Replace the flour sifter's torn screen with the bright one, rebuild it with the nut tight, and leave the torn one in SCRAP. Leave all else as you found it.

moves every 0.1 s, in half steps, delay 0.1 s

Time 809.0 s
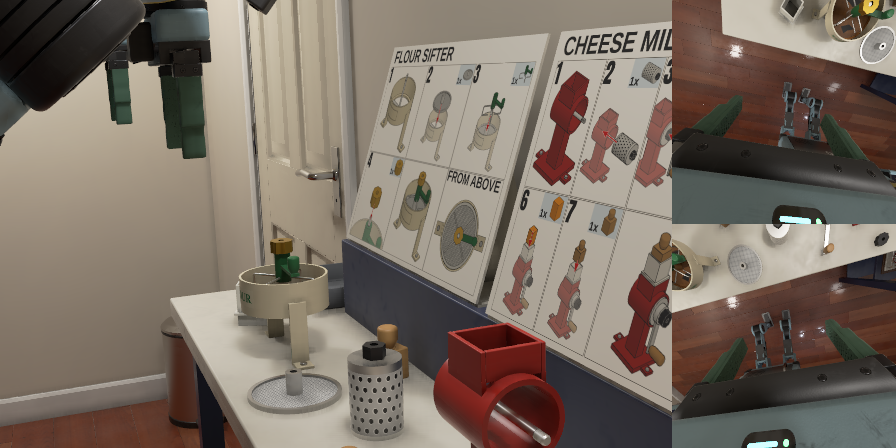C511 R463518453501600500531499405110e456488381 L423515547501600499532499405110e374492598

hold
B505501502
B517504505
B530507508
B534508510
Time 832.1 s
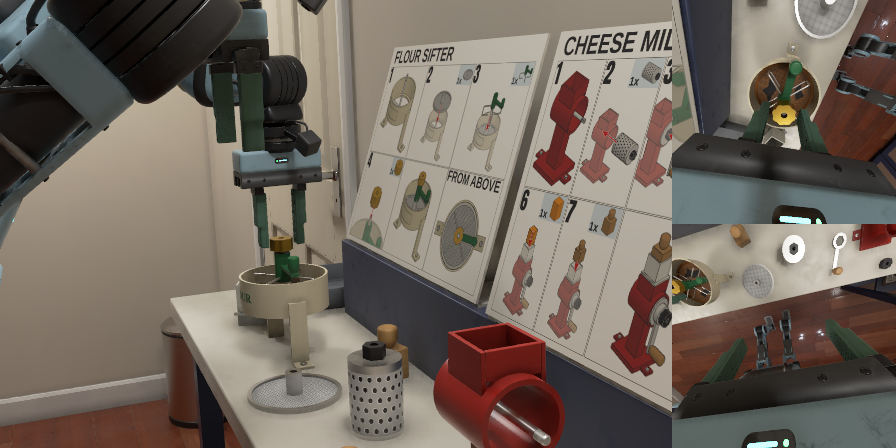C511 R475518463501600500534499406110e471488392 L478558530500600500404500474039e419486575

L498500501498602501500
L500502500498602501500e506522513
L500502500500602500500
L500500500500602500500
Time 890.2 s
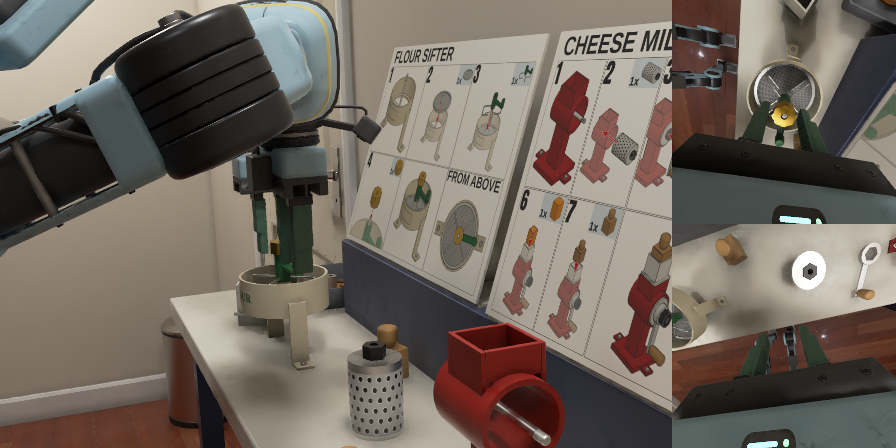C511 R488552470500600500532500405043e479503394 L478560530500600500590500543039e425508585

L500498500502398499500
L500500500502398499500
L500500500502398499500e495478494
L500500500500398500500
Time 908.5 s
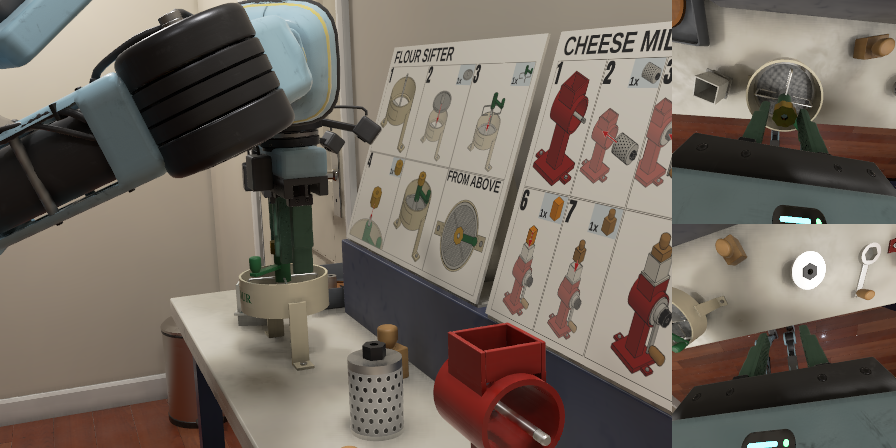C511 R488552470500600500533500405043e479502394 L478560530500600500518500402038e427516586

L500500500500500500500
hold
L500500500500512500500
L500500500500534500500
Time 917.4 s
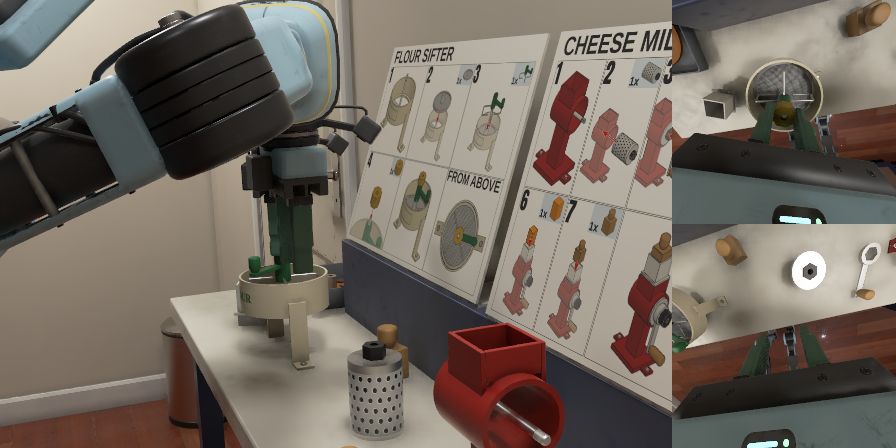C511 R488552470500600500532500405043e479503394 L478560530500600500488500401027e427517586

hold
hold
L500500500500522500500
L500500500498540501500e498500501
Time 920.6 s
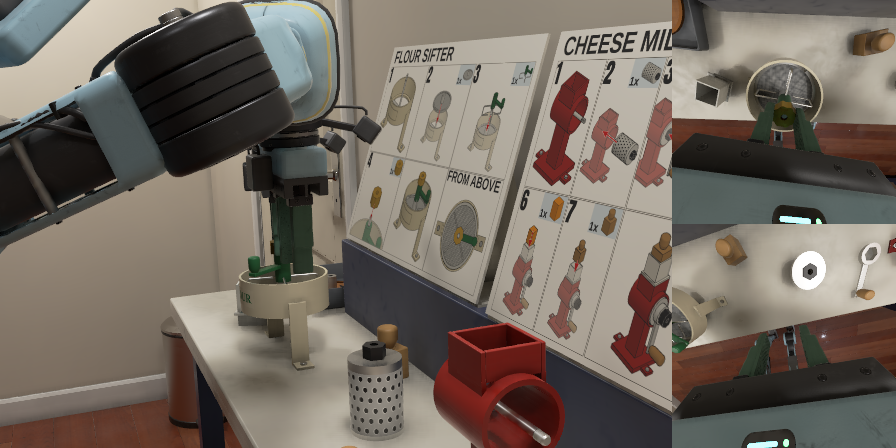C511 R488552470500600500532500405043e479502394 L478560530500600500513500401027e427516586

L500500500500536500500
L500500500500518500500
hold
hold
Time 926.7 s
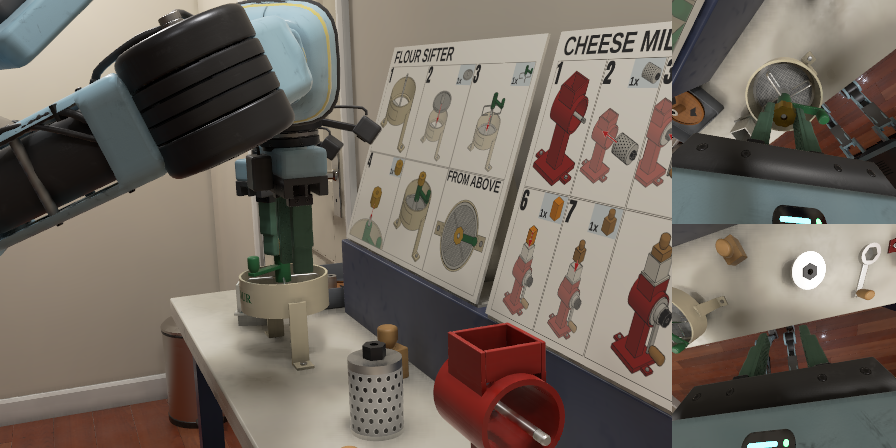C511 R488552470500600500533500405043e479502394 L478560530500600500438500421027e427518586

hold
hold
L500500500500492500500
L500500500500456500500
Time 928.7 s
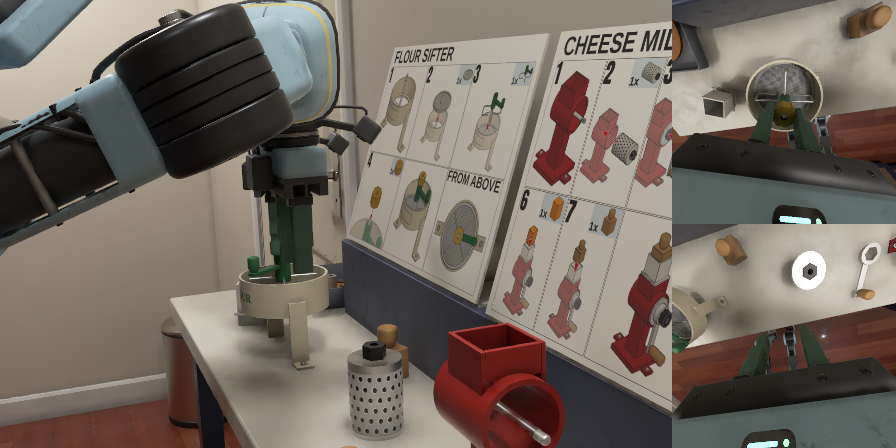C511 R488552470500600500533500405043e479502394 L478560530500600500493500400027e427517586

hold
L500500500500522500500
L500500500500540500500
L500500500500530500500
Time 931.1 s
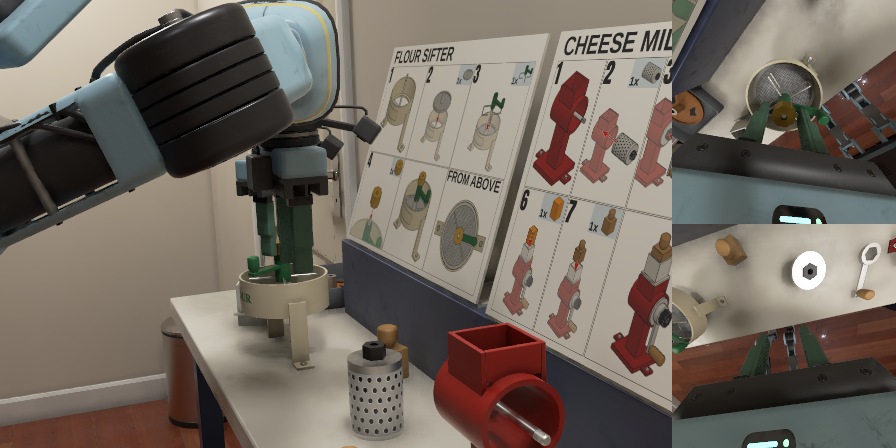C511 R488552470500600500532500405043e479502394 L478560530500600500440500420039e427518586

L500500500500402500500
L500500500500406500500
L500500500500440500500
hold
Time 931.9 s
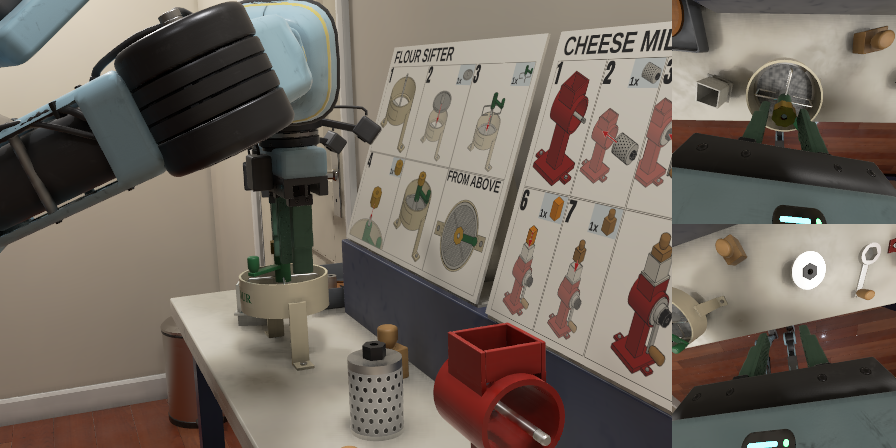C511 R488552470500600500533500405043e479502394 L478560530500600500512500401039e427517586

hold
L500500500500504500500
Re499500498 L500500500500522500500e498496501
L500500500500538500500
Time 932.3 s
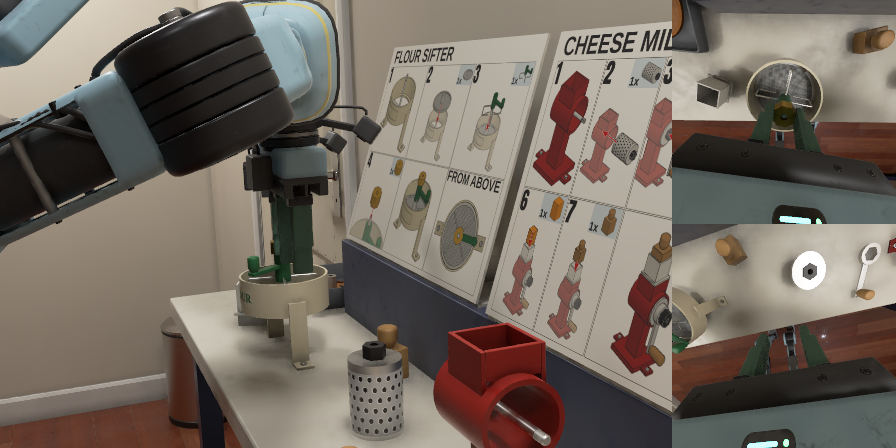C511 R488552470500600500533500405043e479502394 L478560530500600500511500401027e427517586

L498500501500528500500
hold
L500502500500502500500
hold
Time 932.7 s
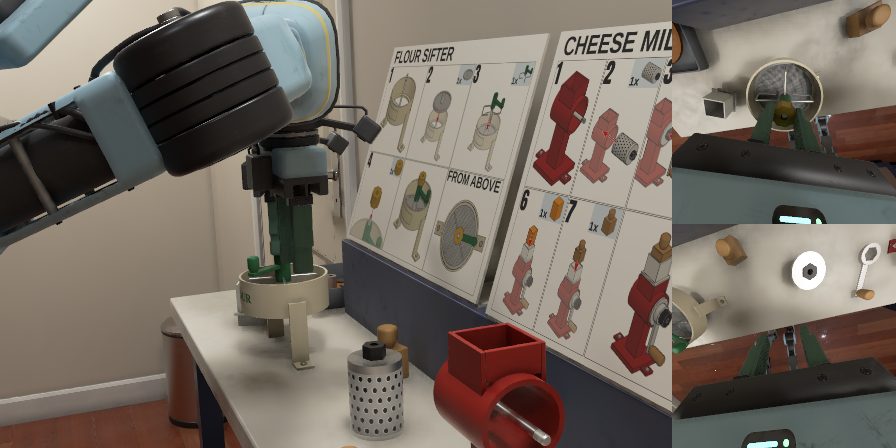C511 R488552470500600500533500405043e479502394 L478560530500600500492500400027e427516586

L500500500500504500500
L500500500500522500500
L500500500500538500500
L500500500500528500500
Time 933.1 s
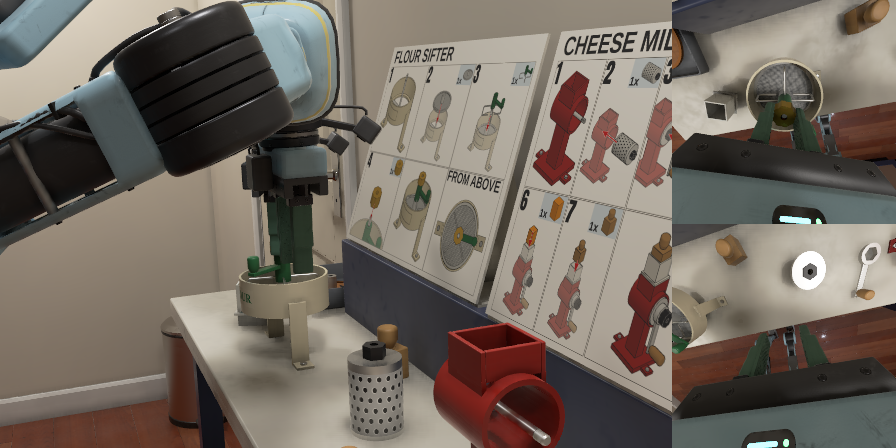C511 R488552470500600500533500405043e479502394 L478560530500600500485500401027e427517586

hold
hold
L500500500500522500500
L500500500500540500500
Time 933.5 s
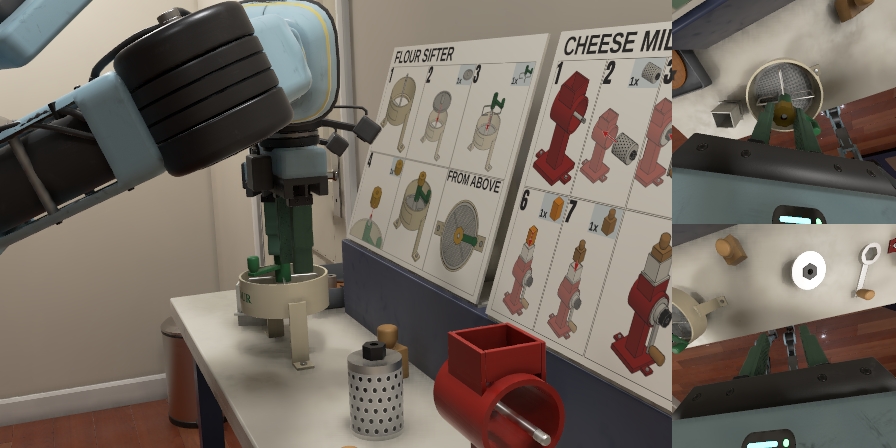C511 R488552470500600500533500405043e479502394 L478560530500600500473500404027e427517586

L500500500500530500500
hold
hold
L500500500500520500500
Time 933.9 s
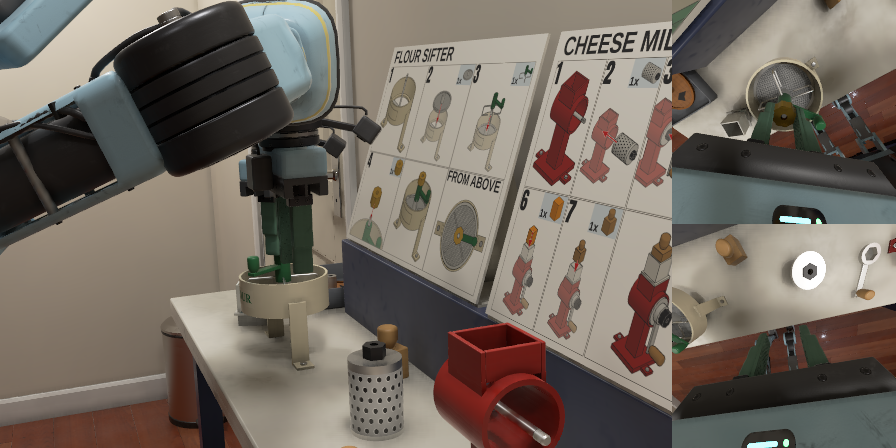C511 R488552470500600500533500405043e479502394 L478560530500600500454500411027e427518586

L500500500498538501500
L500500500498528501500
L500500500500510500500
hold
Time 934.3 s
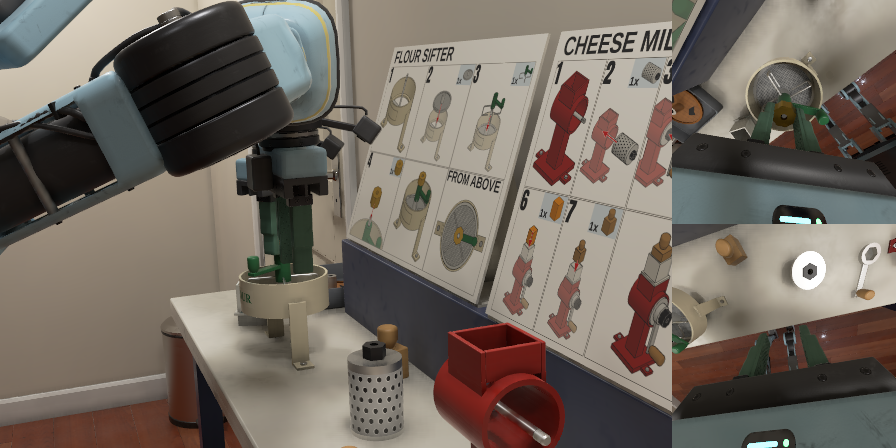C511 R488552470500600500533500405043e479502394 L478560530500600499439500421027e427519586

hold
L499502498500500500512
hold
hold
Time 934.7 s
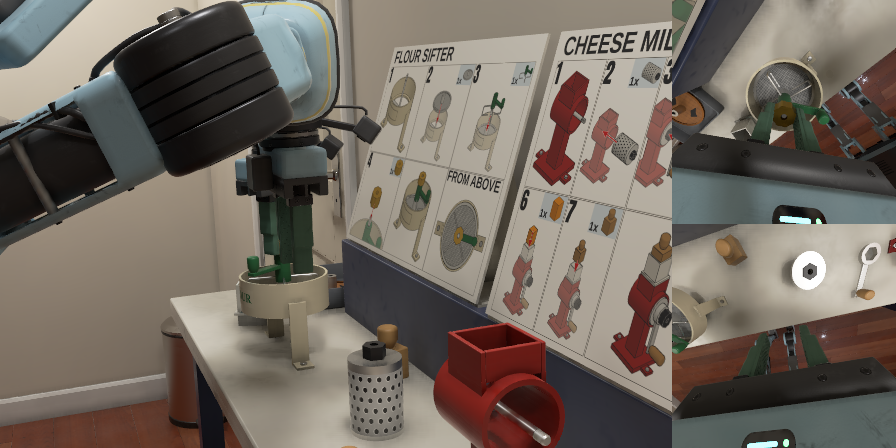C511 R488552470500600500533500405043e479502394 L478560530500600500438500422027e427519586

L500500500
L500498500500476500500
Re500500500 L501498502500434500500e497486500
L501500502500406500500
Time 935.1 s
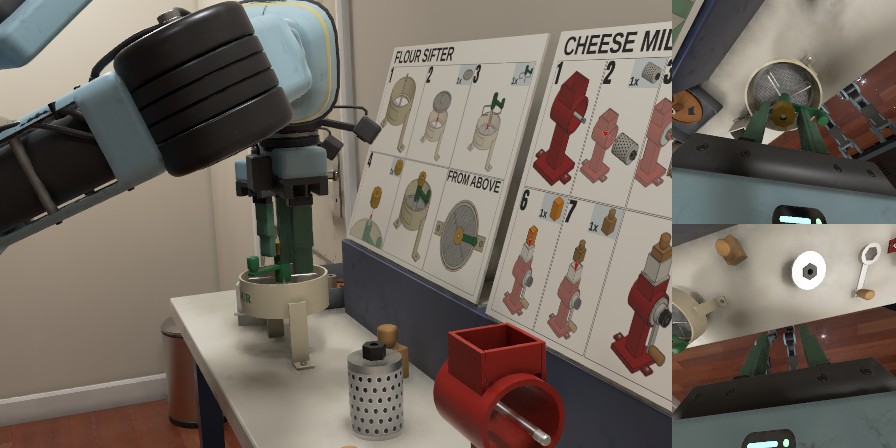C511 R488552470500600500533500405043e479502394 L478560530500600500444500417039e427519586

L500500500502398499500
L500500500500422500500
L500500500500464500500
hold
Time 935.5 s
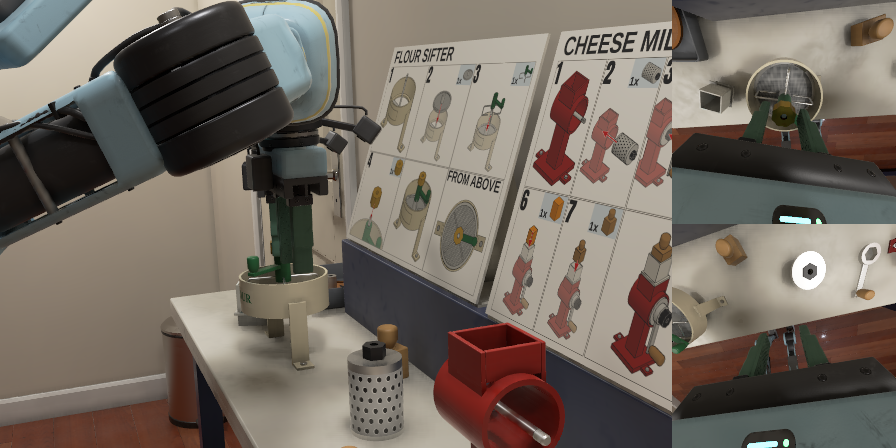C511 R488552470500600500533500405043e479502394 L478560530500600500508500400039e427516586

L500500500500500500500
L500500500500500500461
hold
hold
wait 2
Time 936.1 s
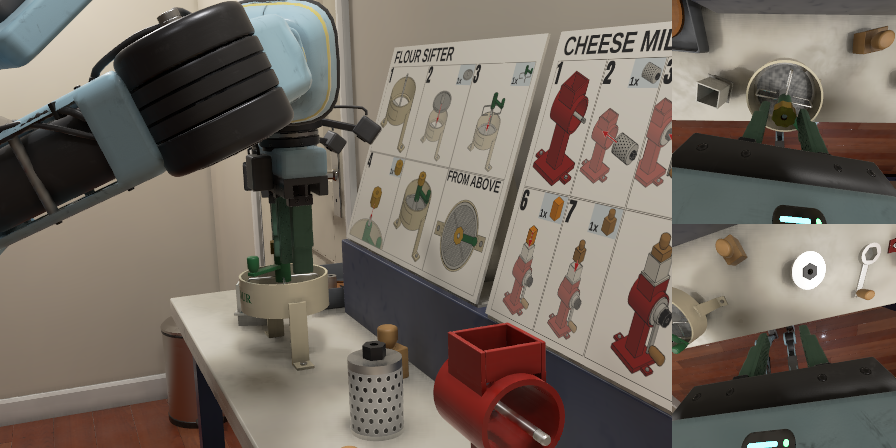C511 R488552470500600500533500405043e479502394 L478560530500600500512500401035e427516586

hold
hold
hold
L500500500500512500500
L500500500500534500500
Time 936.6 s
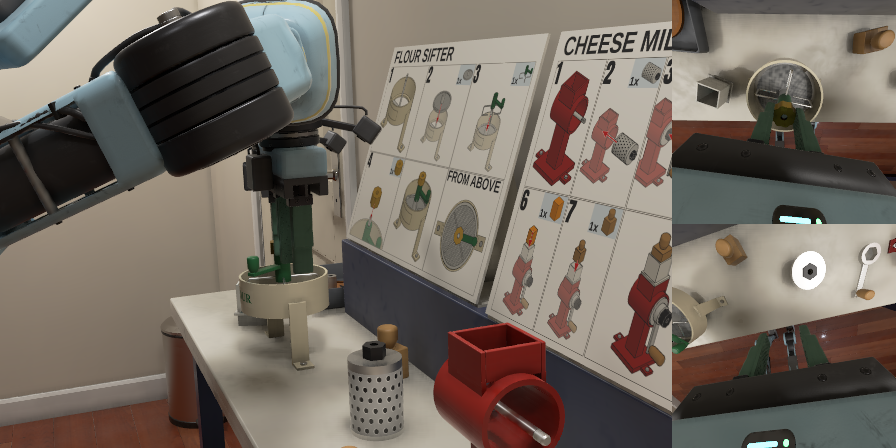C511 R488552470500600500533500405043e479502394 L478560530500600500511500401027e427516586

L500500500500536500500
L500500500500518500500
hold
hold
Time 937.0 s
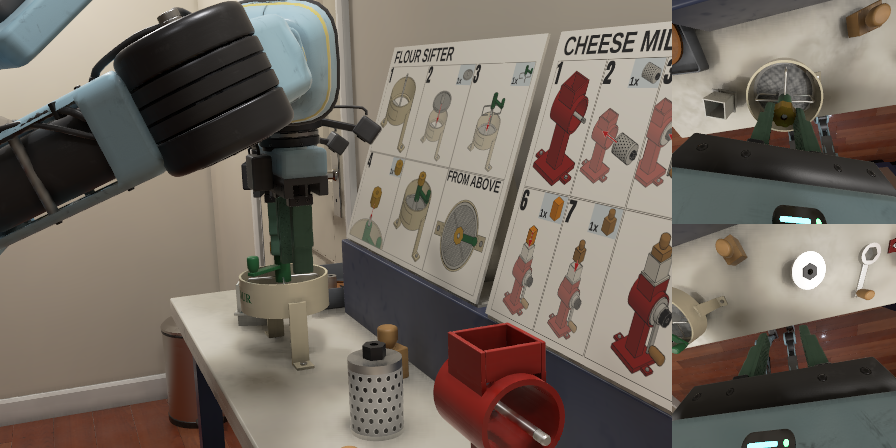C511 R488552470500600500533500405043e479502394 L478560530500600500492500400027e427517586

L499494498
L499488498
L500482500
L500480500e497482497
L500484500
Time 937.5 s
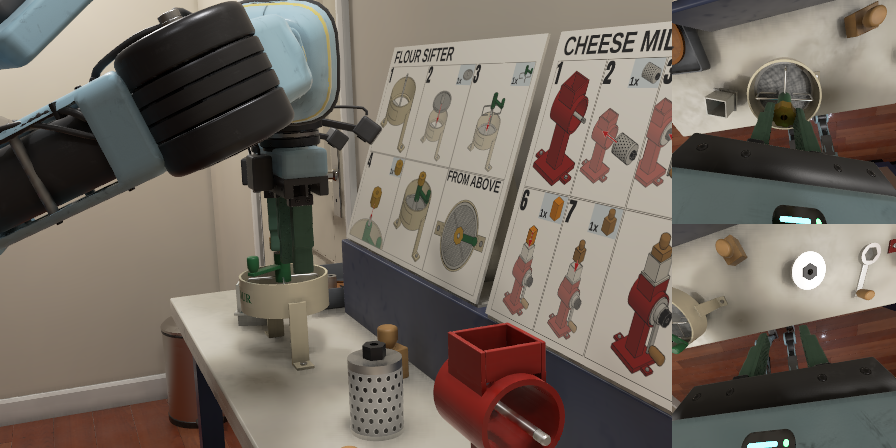C511 R488552470500600500533500405043e479502394 L478558530500600500492500400027e427516586

L500488500
hold
hold
L501504502
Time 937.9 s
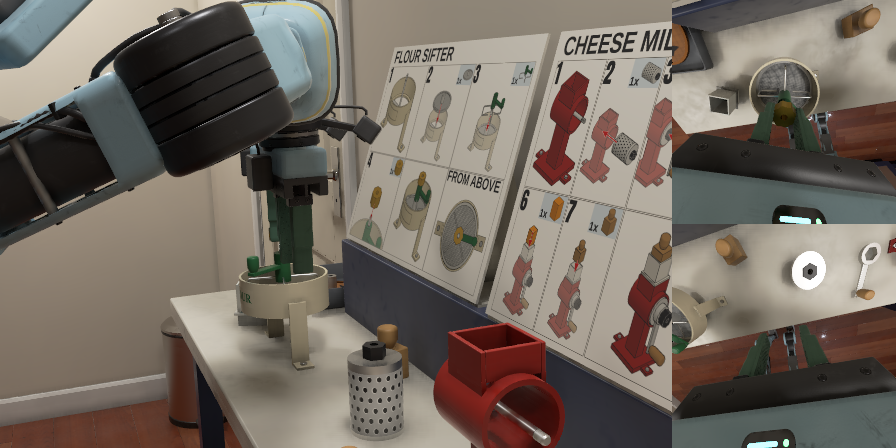C511 R488552470500600500533500405043e479502394 L478555530500600500492500400027e426514585

L500508500
L500512500
L500512500
L500510500
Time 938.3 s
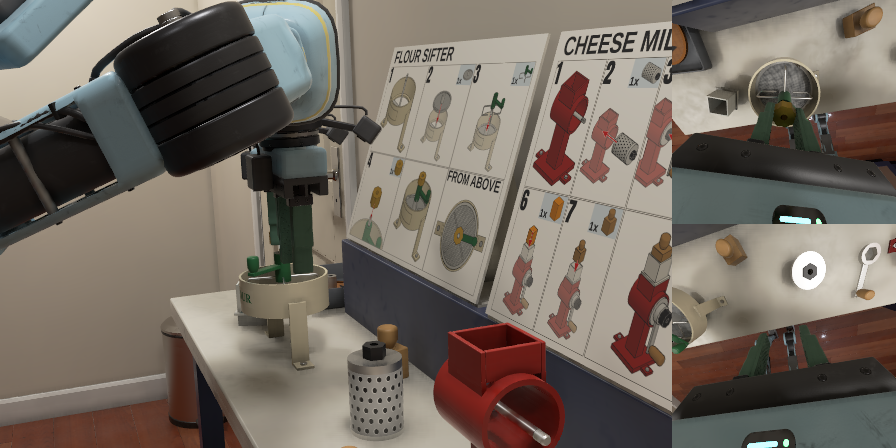C511 R488552470500600500533500405043e479502394 L478557530500600500492500400027e427515586

L500506500
L500504500
L500504500
L500504500
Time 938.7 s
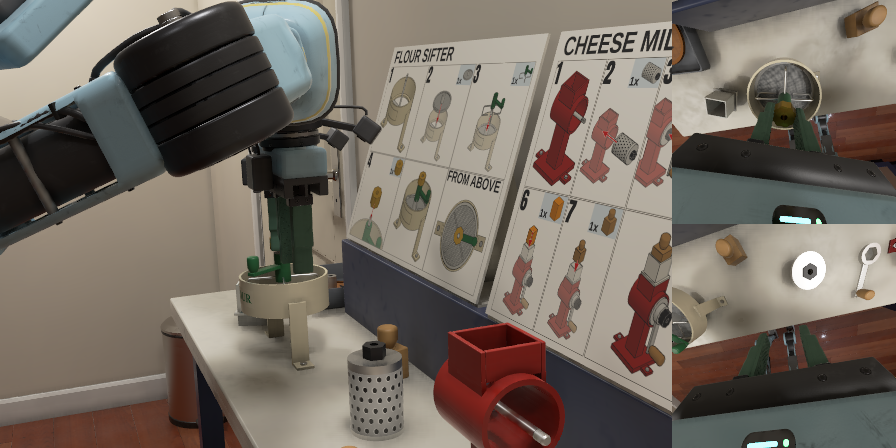C511 R488552470500600500533500405043e479502394 L478559530500600500492500400027e427516586

L500504500
hold
hold
hold
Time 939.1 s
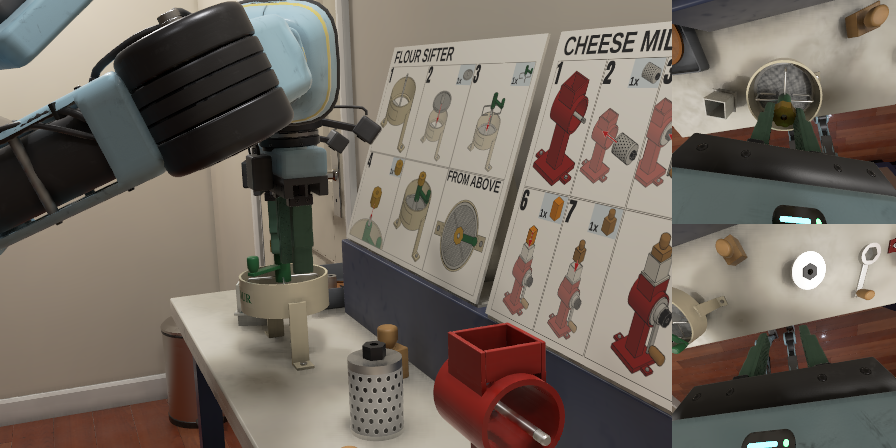C511 R488552470500600500533500405043e479502394 L478560530500600500492500400027e427516586

R501492510508510512500 L500486500
R499484520513518524500 L500470500
R499480523515518527500 L500464500
R500480524517518525500 L500466500497500500500
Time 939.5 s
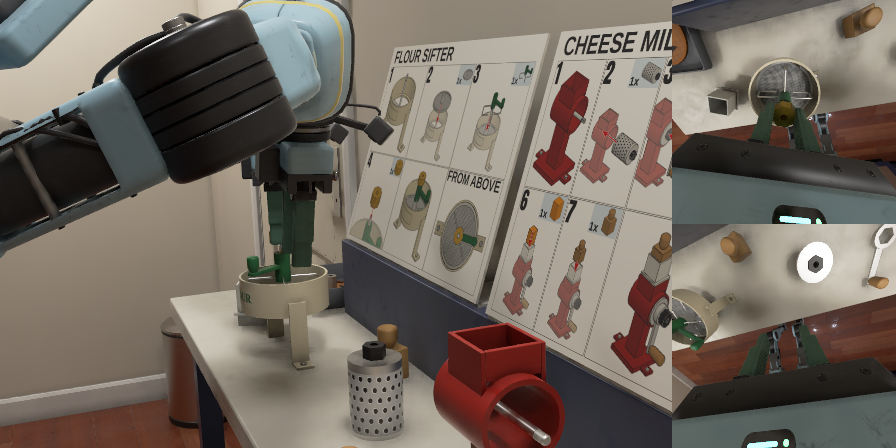C511 R487550472489599507524509403043e479503394 L478556530500600500492500400027e427515586

R500480524518520527500 L502474496485498498500
R500480524517520528500 L503480492471496494500
R500480524515520527500 L502482493464496492500
R498478525517520525500 L502480493464496492500
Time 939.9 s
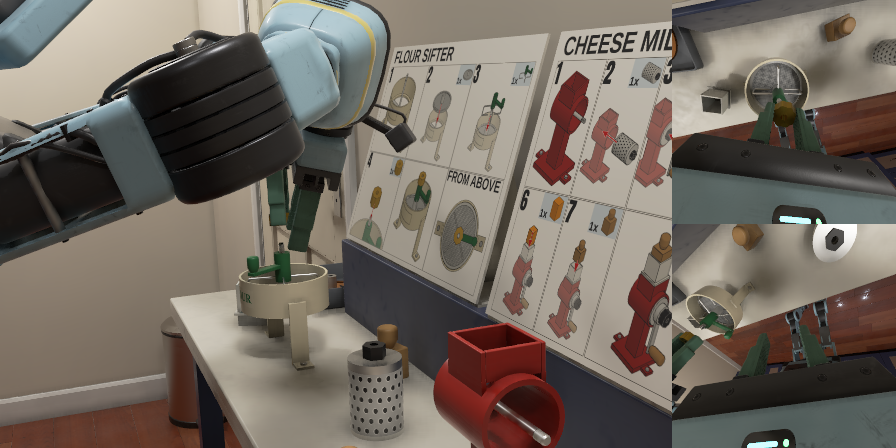C511 R487546478471593522506525403043e480507394 L479550528504599485493485401027e424515588

R500478524517518525500 L502480490464496492500
R501478523518518527500e503512497 L502480487464496492500
R501480523517520528500 L504480489464496492500
R503478524515520527500 L505478490464496492500e473526529
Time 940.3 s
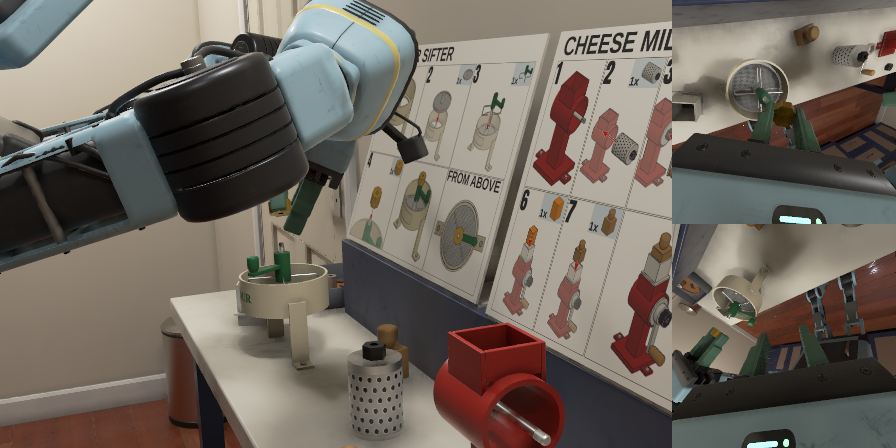C511 R487541483458582539486536408043e481510393 L479545526511591459495459409027e419521596

R503478524517520525500 L504476489464496492500
R501478526517520525500 L504476489464496492500
R501478526515518527500 L504478486464496492500
R501480526517518528500 L504478486464496492500
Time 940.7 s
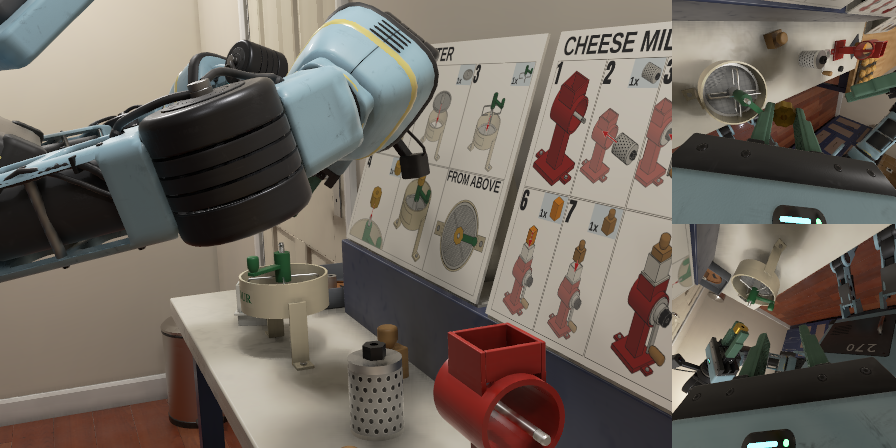C511 R488536489450567555464541416043e482514391 L480540524518575436494436423027e414527601

R501480526518520527500 L505478488462494490500
R500482527517520525500 L505478485462494490500
R498484528515520527500 L505478485464496492500
R498486528515518527500e499518490 L505478485464496492500
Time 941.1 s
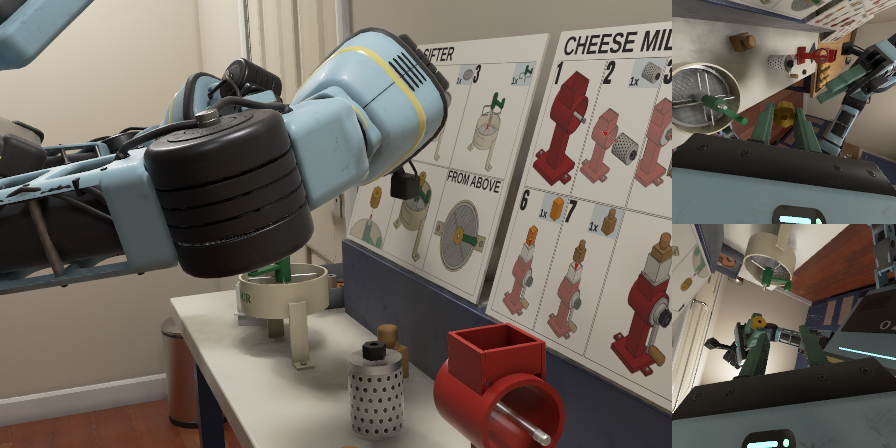C511 R487532495447549570444542428043e482519390 L481535521525553419491418444027e409536605

R498486528517518525500 L505480485464496492500
R495488528518520527500 L505480485464496492500e486542502
R495490528518520527500 L505480485464496492500e490540498
R497492527515520527500 L505480485464496492500
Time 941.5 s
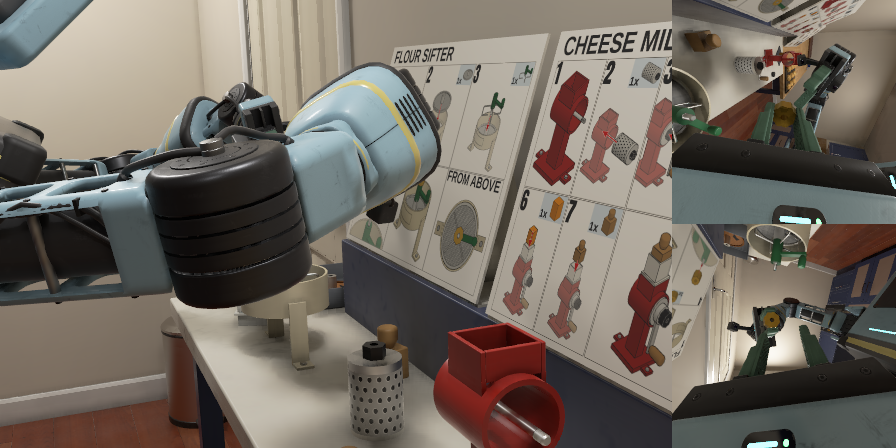C511 R486529501451529582426536443043e482524388 L482530518530527409487406468027e406546605

R497492527515520527500 L505482485464496492500
R494492527518520527500 L505482485465496491500
R496494525517518525500 L503490492479496494500
R497496524515518524500
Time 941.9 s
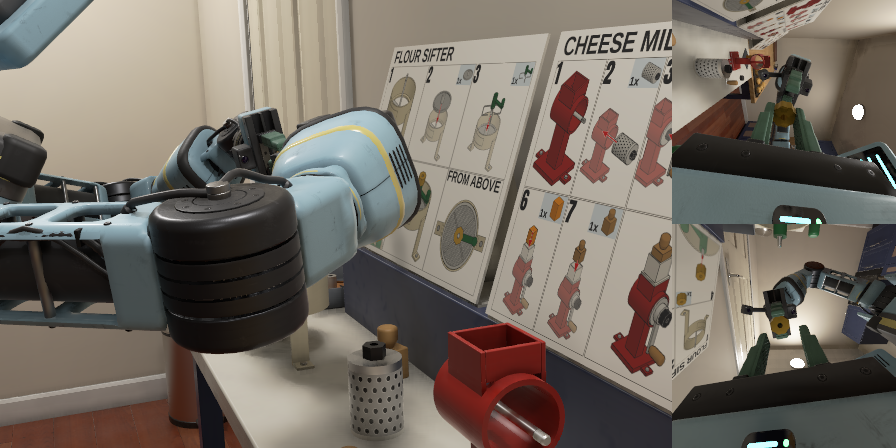C511 R485527507460509591413526459043e482531386 L484527515534501406482402492027e405557603

R498498515509512516500 L499498498
hold
hold
hold
hold
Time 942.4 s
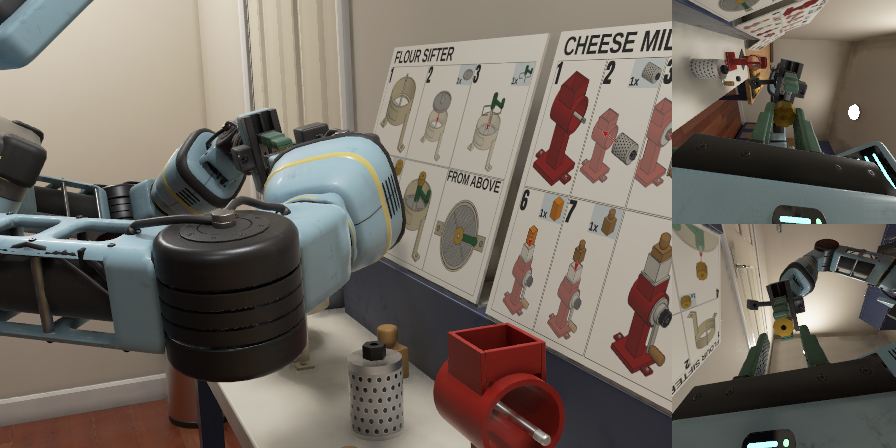C511 R485527510466500594408520466043e482535386 L484526514535500406482402493027e405558603

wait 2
R498504507502500496500
R495506515503500495500
R491504524502500496500
R490502528
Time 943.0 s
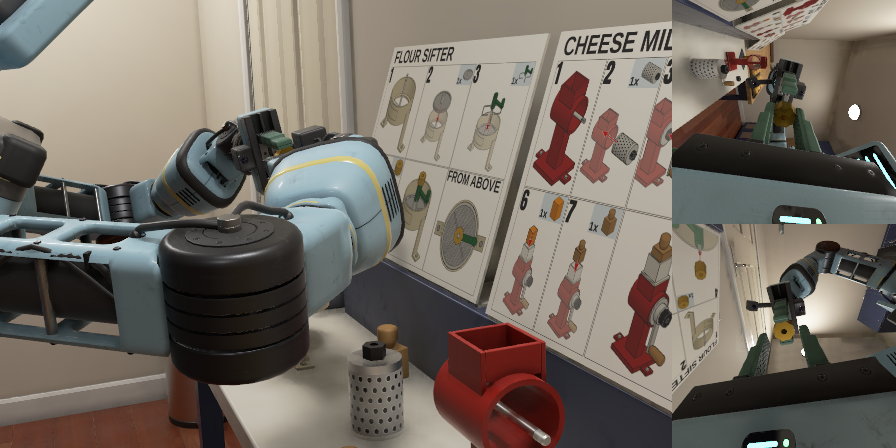C511 R484527512466500594408522467043e482536387 L484526514535500406482402493027e405558603

R491500524
R493500517
R498500507
hold
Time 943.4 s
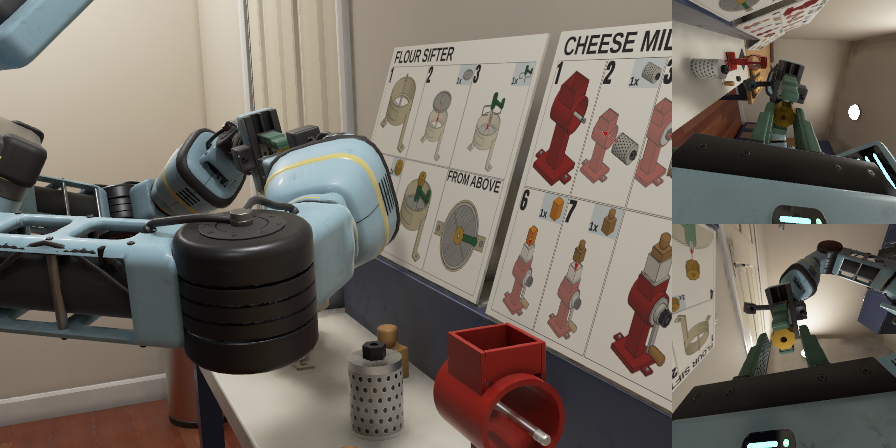C511 R483527517466500594409523467043e484536391 L484526514535500406482402493027e405558603

R500500500
R500500500500500500460
R500500500500500500460
R500500500500500500460
hold
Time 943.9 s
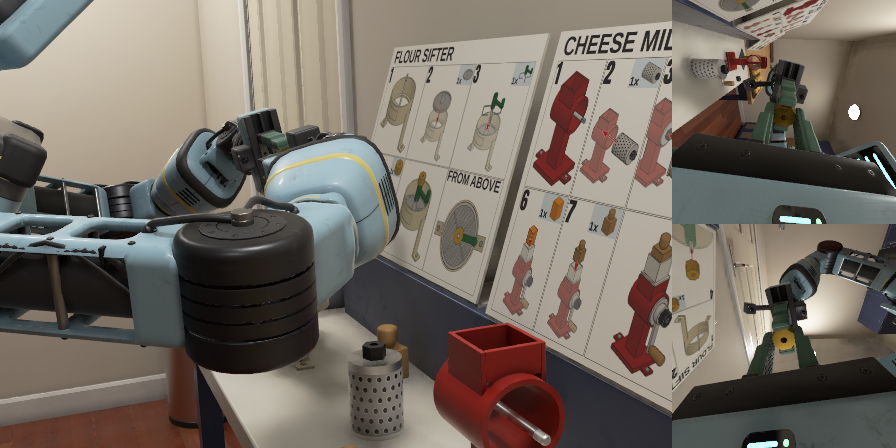C511 R483527517466500594409523467028e484536391 L484526514535500406482402493027e405558603

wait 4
L500500500500500500519
hold
hold
hold
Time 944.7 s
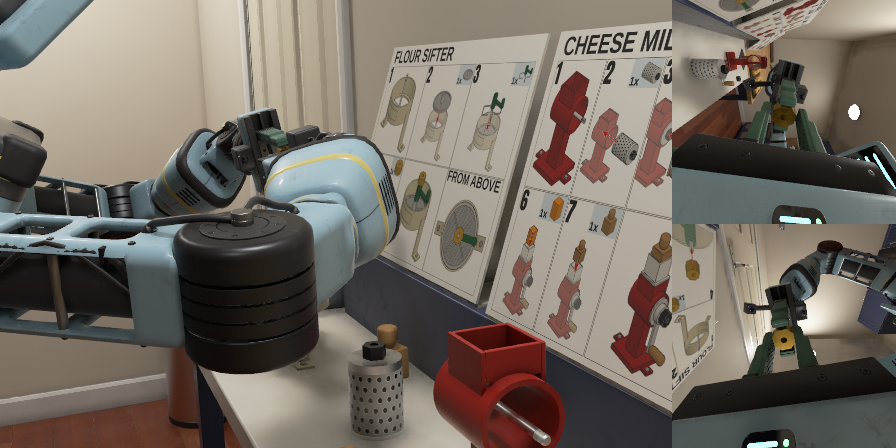C511 R483528517466500594409523467027e484536391 L484526514535500406482402493043e405558603

L497500508
L491500524
L488502535
L488500537
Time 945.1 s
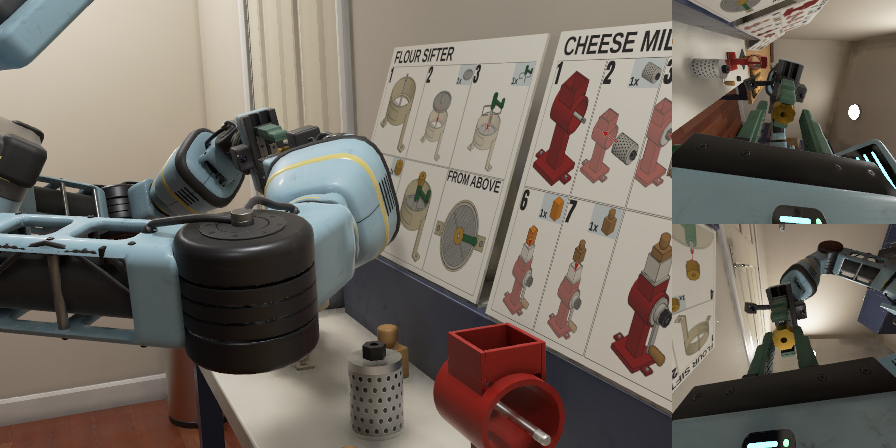C511 R483528517466500594409523467027e484536391 L483526517535500406482402493046e403559604

L486502539507502502500
L486506544522502507500
R498502504498496494500 L483508547532500512500
R492506509490488482500 L481508548535500512500
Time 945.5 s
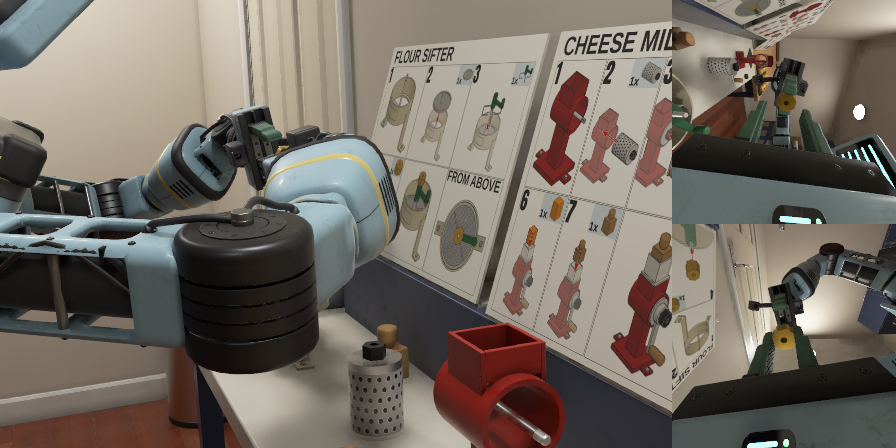C511 R483528517466500594409523467027e484536391 L480527526534508406484402485046e398556607

R491508514485482476500 L481510551535500512500e483442520
R492508515483480475500 L482510553536500514500
R491510514482480473500e506450534 L480512550536500514500
R492510512483482472500e505452536 L478512548535500512500
